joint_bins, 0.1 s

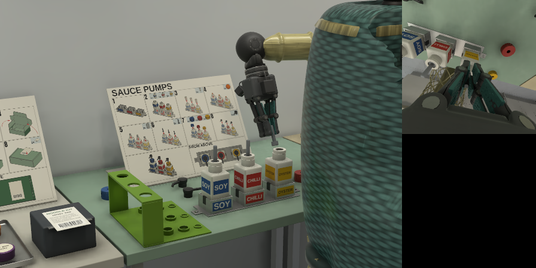R joints 89 42 92 114 110 98 -107, 583 -100 175, -37 0 -93, 0 -100 0, 8. Torso joints 661. Camera -858 918 660, 84 -47 -27, -49 -87 -1

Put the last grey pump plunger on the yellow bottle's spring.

128 129 128 131 128 127 129 0 128
